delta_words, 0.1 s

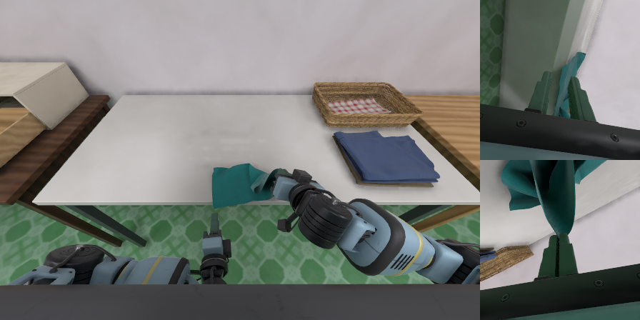R 126 407 291, -12 50 86, -96 -27 3, 2. L -79 536 198, -10 30 95, -3 -95 30, 24. Base. Head 0 50. Camera 544, 0 77 64, 100 0 0

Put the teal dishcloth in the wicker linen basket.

R right 0 close 2 L right 0 B500500500
